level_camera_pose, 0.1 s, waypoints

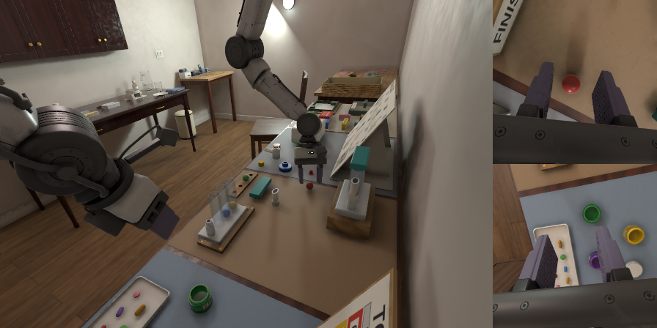R -165 246 291, 20 91 37, 88 0 -47, 46. L 172 427 658, -4 92 -39, -99 0 10, 46. Base. Camera 470, -4 47 88, 100 8 0
R459562323520591537588500453046 L543607414496592461401500510046 B500500500

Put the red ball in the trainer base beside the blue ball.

L543612414
